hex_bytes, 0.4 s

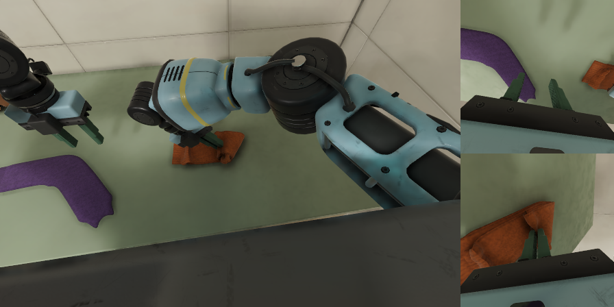R -37 444 309, 65 76 4, 76 -65 3, 5. L -342 360 262, 1 100 0, 99 -1 15, 50. Base. Head -8 58. Camera 1283, 0 85 53, 100 0 0

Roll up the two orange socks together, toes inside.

7F07917EB8928337BAF9C7CB7237F98008008008C1800800800800800
